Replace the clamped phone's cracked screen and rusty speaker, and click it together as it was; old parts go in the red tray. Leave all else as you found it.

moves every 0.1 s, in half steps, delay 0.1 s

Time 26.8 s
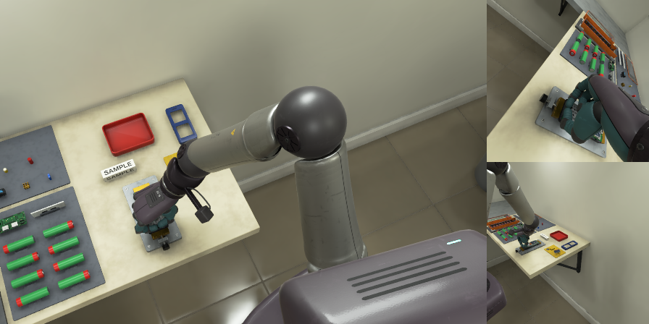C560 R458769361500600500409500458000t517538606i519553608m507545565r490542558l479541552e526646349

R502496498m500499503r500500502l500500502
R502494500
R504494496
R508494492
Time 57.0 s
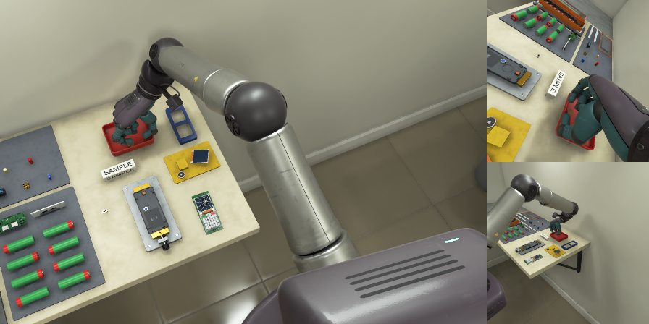C560 R448761411506599487409500457012t517528607i517566608m507543574r490541564l478539558e513666369

R605514439500498500500r500500502
R595528445
R570538460
R543538476
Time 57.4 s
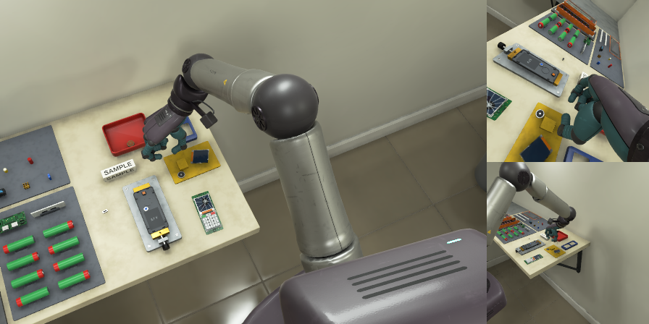C560 R465764401506599487410500457012t517528607i517566608m507543574r490541566l478539560e521658364

R519526489
hold
hold
hold
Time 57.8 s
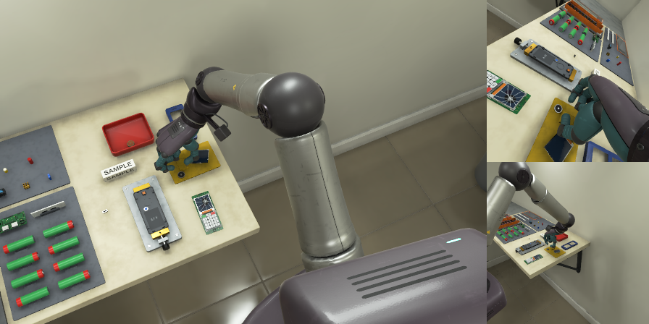C560 R468768399506599487410500457012t517528607i517566608m507543574r490541566l478539560e521658365

R502502492
R503506486
R503516484
R503526486
R502528492
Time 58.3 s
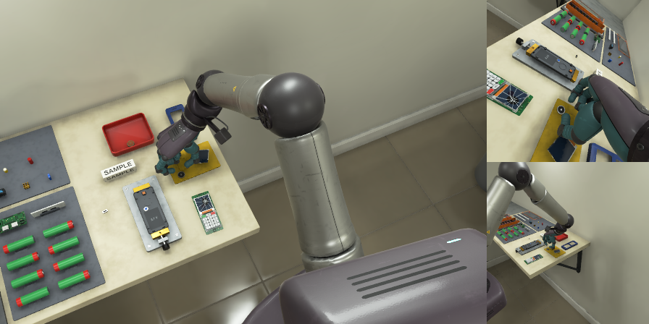C560 R469770397506599487410500457012t517528607i517566608m507543574r490541566l478539560e521658365

R502526496
R502516498
R502510498e505508510
hold
